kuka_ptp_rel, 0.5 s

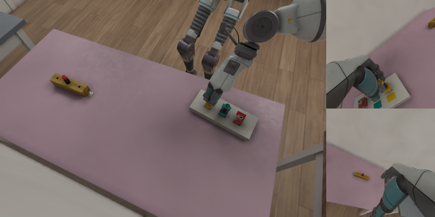R joints 105 64 -40 124 -106 102 -132, 624 -308 409, 0 0 -100, 100 0 0, 119, tips 21 -14 152, 30 130 154, 6 130 155. L joints 144 72 -134 129 40 -54 80, 638 323 85, 6 0 -100, -100 -5 -6, 5, tips 21 -44 153, 34 -73 154, 9 -67 153. Torso joints 408. Camera 1023 396 648, -37 -29 -88, -60 80 -1

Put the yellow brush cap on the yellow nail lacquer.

R: PTP_REL {A1 -0.15, A2 0.05, A3 -0.06, A4 0.15, A5 -0.05, A6 -0.08, A7 0.11}
L: PTP_REL {A1 5.85, A2 2.05, A3 -6.23, A4 -6.66, A5 25.22, A6 20.83, A7 -45.89}
L: GRIP(0.0)
SET_torso({t1 1.4})
